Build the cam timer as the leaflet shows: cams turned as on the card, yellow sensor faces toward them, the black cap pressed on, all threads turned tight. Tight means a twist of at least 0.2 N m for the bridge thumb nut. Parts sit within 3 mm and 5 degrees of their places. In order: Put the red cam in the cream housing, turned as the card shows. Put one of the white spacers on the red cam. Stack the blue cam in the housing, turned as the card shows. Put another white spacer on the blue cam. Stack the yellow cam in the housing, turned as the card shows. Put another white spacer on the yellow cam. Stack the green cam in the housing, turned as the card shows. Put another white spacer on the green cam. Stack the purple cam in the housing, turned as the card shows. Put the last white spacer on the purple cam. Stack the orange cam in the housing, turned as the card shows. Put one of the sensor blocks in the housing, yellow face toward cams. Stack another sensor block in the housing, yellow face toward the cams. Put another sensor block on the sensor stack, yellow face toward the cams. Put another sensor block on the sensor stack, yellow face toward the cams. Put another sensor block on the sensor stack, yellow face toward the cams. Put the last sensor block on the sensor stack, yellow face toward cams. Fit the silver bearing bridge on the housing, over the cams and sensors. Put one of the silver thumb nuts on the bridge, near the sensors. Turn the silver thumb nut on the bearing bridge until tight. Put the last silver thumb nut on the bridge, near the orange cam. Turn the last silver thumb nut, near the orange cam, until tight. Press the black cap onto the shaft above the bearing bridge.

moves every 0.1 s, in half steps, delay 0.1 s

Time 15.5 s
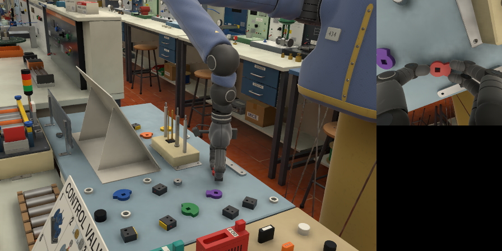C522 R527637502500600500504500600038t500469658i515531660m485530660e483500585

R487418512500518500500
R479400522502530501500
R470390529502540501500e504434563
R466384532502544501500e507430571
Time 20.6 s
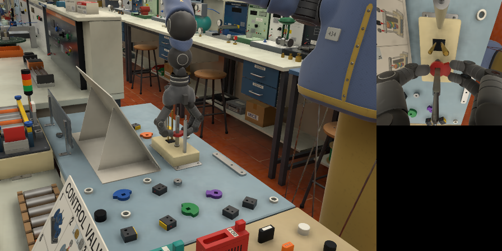C522 R494620533500600500587500549038t500469658i515530660m485530660e483487630

R502502501
hold
hold
Rt500505499i500495498m500495498
Rt500502499i500498499m500498499
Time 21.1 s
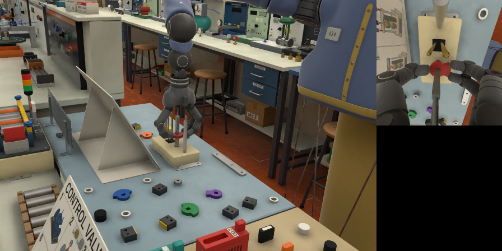C522 R494621533499600500587501549038t500469658i515530660m485530660e482488630

Rt500499500i500501500m500501500
Rt500498499i500502500m500502500
Rt500497500i500503500m500503501
Rt500496502i500505503m500504503
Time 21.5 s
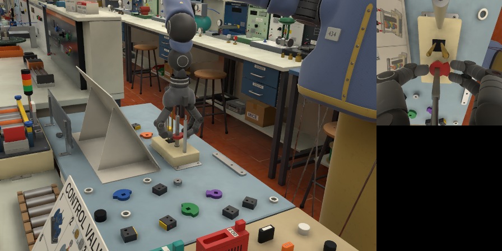C522 R494621534499600500587501549042t500468658i515532660m485532660e482488630

Rt500495503m500504503
hold
Rt500498502
hold
R503494499
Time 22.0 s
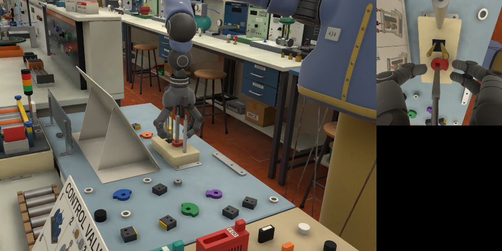C522 R494621534499600500587501549050t500463661i515536663m485536663e482488630

R503482499
R503466499
R503442499e508468512
R504420500e513454516
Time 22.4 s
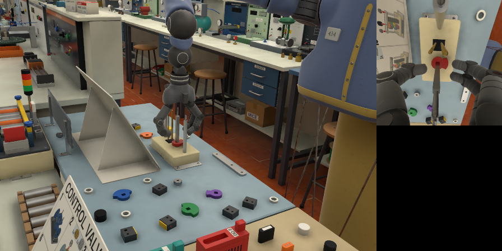C522 R494619534499600500587501549051t500462662i515536663m485536663e483486631

R503402499e517448517
R503396497e519448518
R501404487501498498500e517452506
R497424475e511462489
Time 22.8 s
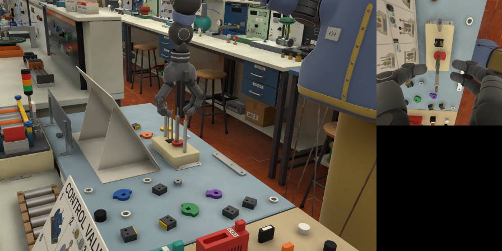C522 R494598533499600499587501549051t500462662i515536663m485536663e487475635

R488446453503496499500
R481468433502496501500
R474494411500494500500
R471512397500492500500e493508401
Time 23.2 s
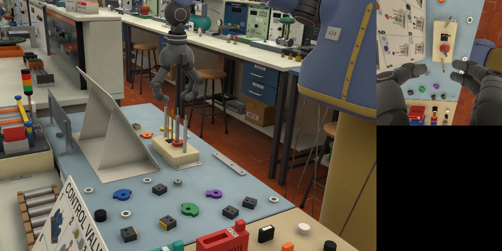C522 R492586524500600500586500551051t500462662i515536663m485536663e488468627

R469528390499492502500e494516391
R472540389499492502500e495528389
R475548392499494502500e496538392
R477552393497494501500e500542393
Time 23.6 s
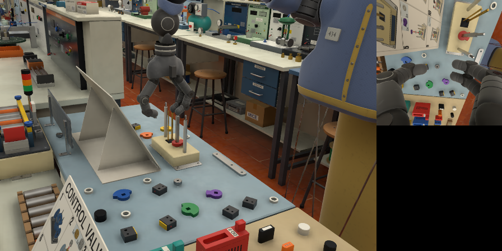C522 R485591504500600501583499555051t500462662i515536663m485536663e487470603

R474554394497492503500
R471556395499490504500
R470558399499490504500
R467558400497490503500
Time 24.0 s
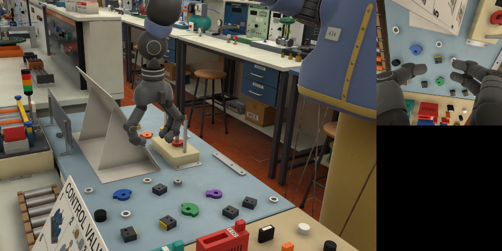C522 R478604478501600501579499561051t500462662i515536663m485536663e488479578

R462560402497490503500
R461560406499490504500
R464558416499490504500
R468554428497490503500
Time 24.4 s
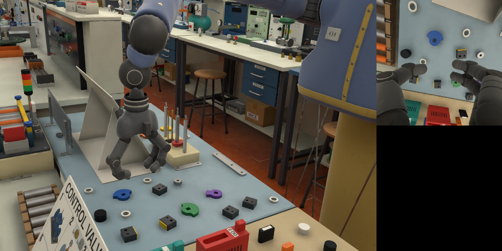C522 R470617456501600501575499567051t500462662i515536663m485536663e494491555

R475550448497492503500e530552432
R482546468
R491536484499498504500
R498528495
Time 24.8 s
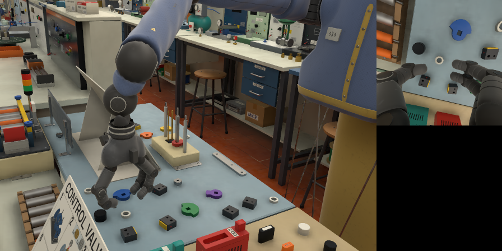C522 R464628444501600500571499571051t500462662i515536663m485536663e501501540

R501512498
hold
R504498501
hold
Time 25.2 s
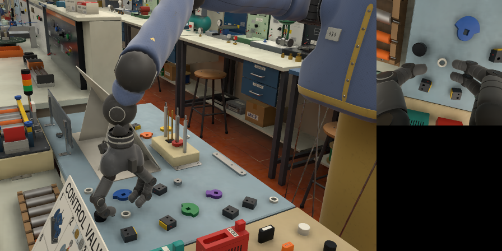C522 R463632443500600500571500571051t500462662i515536663m485536663e501504539

Rt500505497i500496497m500496497
R501502503t500506497i500495497
R502506505m500496498
R504508506t500502499i500497499m500496499
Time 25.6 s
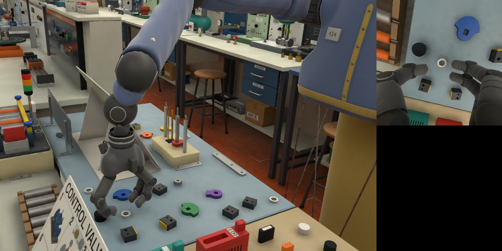C522 R463633443500600500571500571045t500466660i515533661m485533661e501504539

R502510505i500495500m500495500
R502512505t500502500i500495500m500495500
R502514505t500504500i500500499m500500499
R503512503t500506499i500499499m500499499
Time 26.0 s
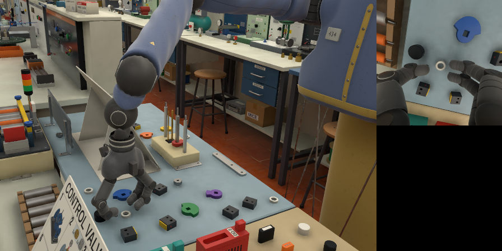C522 R464636445500600500571500571038t500468659i515528660m485528660e500506540

R504512501t500500499i500499500m500499500
R502510501t500501499i500496500m500496500
R503508499t500503498i500494499m500494499
R503504499t500501500i500499500m500499500
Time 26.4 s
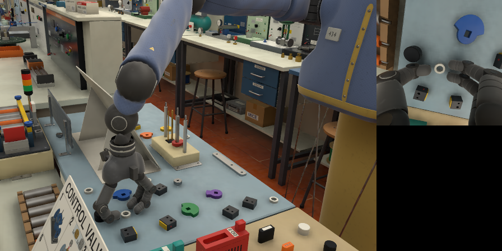C522 R464639445500600500571500571033t500472658i515528659m485528660e500508540

R504502501t500500501i500501501m500501501
R502500501
Ri500502501m500502501
Rm500502501
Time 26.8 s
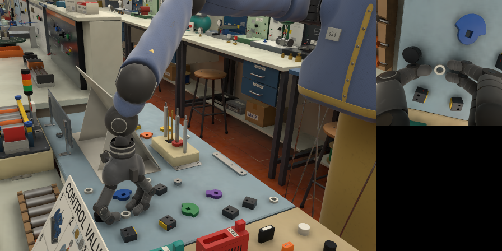C522 R463640445500600500571500571030t500473658i515525660m485525660e500509540

Rm500502501
Rt500504501i500497501m500497501
Rt500505500i500496500m500496500
Ri500495500m500495500
Rt500504500i500495500m500495500
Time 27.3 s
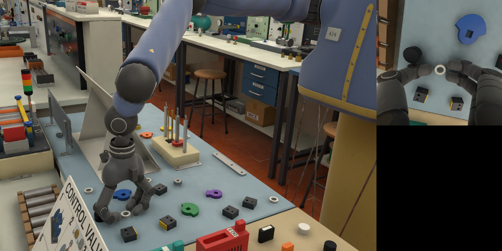C522 R463640445500600500571500571026t500475659i515524660m485524660e500509540

Ri500495500m500495500
Ri500495500m500496500
Rt500503500i500495500m500495500
Rt500503500i500495500m500495500
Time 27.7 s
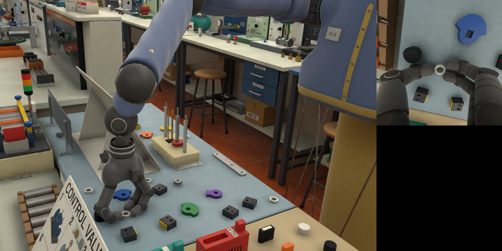C522 R463640445500600500571500571017t500479658i515518660m485518660e500509540

Rt500499500i500495500m500501500
Rt500500499i500500499m500500499
Rt500502499i500499499m500498499
Rt500505498i500498499m500496499
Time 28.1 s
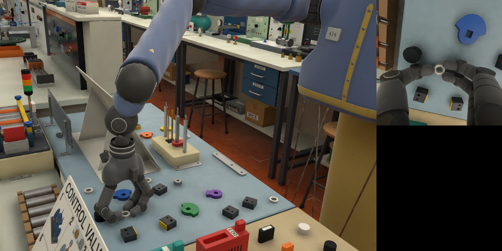C522 R463640445500600500571500571015t500479659i515515660m485517660e500509540

R504498501i500498499m500497499
R506484502i500496499m500496499
R509468505t500504498
R514446518500502500500i500496498m500495498
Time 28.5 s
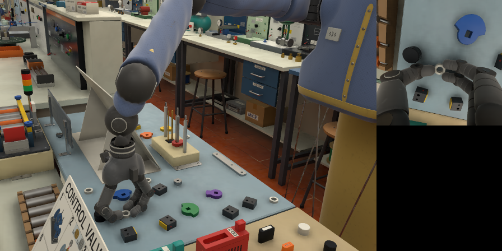C522 R464639445500600500571500571014t500480658i515516660m485517660e500508540

R524434537500506500500
R535428560500510500500
R546428577501510498500e468440584
R550428588501512498500
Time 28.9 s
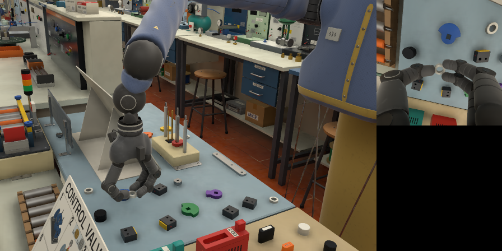C522 R468626453499600499573501568013t500480658i515516660m485516660e495497552

R549428591501512498500
R541430595503510497500
R536430597503510497500
R531434599503510497500
